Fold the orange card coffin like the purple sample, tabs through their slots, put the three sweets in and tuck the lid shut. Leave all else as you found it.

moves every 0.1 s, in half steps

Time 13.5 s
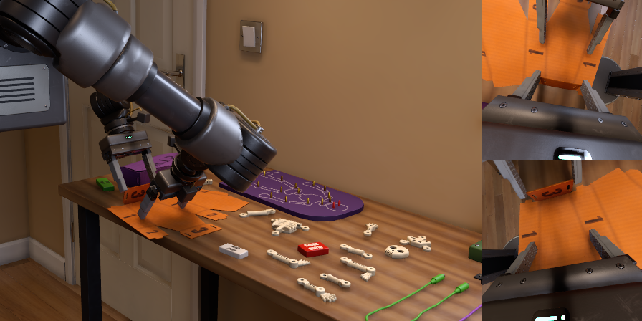C516 R460631600458580543572500569102e503572510 L446622615537585462428500431078e367547666

R517516484 L511502490
R517516484 L511502490
R513516486
L504502497
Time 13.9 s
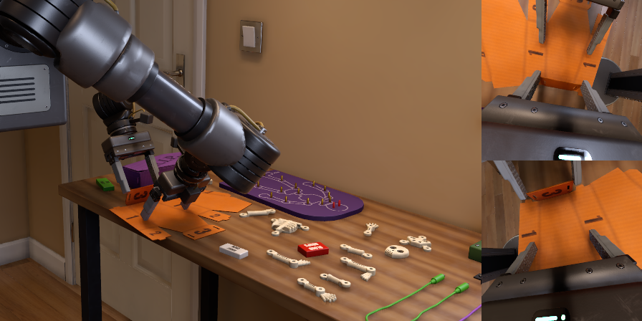C516 R462631598458580544572500569102e504572508 L448623613537585462428500431078e369548665

hold
hold
L500502500499500502517
hold
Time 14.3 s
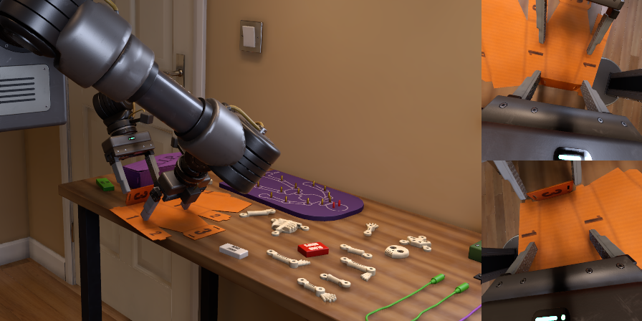C516 R462631598458580544572500569102e504572508 L448623613537585462428500431080e369548665

hold
hold
hold
hold
